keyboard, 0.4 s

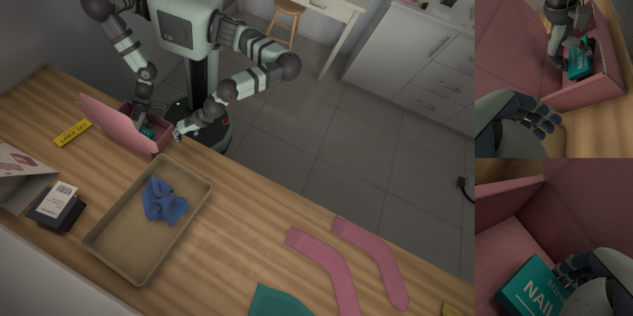R -303 894 545, 0 100 0, -45 0 -89, 52, tips 13 5 104, 18 70 105, 3 70 105, -10 70 102. L -104 797 491, -1 100 0, 99 1 15, 44, tips 12 -11 104, 18 -67 105, 3 -67 105, -10 -68 102. Base. Camera 1664, 10 89 45, 99 -11 0

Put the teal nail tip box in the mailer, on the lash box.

R> z6 thumb 0 -25 2 index 0 16 1 middle 0 10 1 ring 0 8 1
